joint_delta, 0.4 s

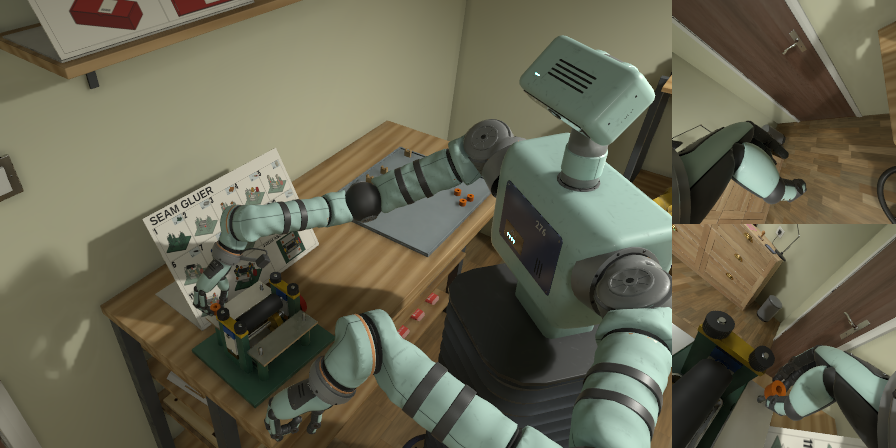R joints 57 25 -18 55 64 -76 12, 668 -197 134, 0 0 -100, 91 41 0, 14, tips 13 26 104, 20 53 106, 5 51 105. L joints 68 63 -48 102 88 -95 80, 558 233 292, 0 1 -100, -100 0 0, 20, tips 13 -16 104, 12 -62 105, 5 -36 62. Torso joints 315. Base. Camera 597 663 992, -18 -77 -61, -97 23 0

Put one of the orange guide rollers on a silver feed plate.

R494499501496500512490486t502514496i498491497m500495498 L500500500500500500500499t500500500i500500500m500500500
